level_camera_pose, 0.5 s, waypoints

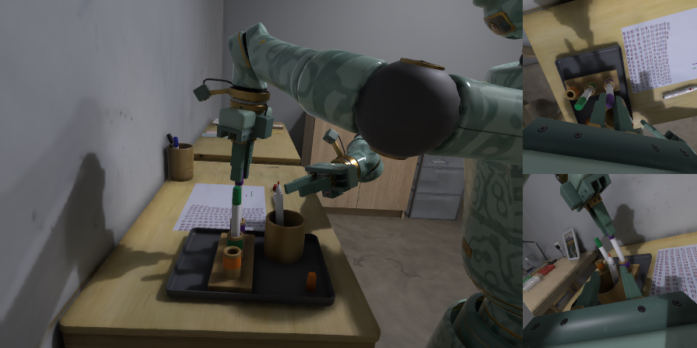R 87 237 614, -81 14 -57, -54 23 81, 36. L -28 192 565, -8 100 3, 44 0 90, 14. Base. Camera 358, 2 32 95, 100 -6 0
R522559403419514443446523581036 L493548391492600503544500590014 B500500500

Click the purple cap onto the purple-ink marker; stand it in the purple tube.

L493552391492600503544500590000
